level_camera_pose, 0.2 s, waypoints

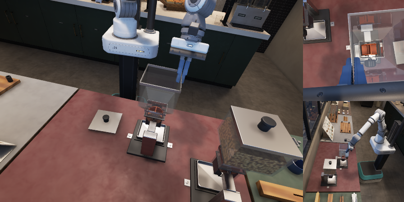R 130 268 431, -8 93 -36, -98 -1 18, 3. Camera 577, 8 66 75, 99 -12 0
R532567358492593464402499518003

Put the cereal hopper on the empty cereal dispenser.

R532568358492593463402498518000
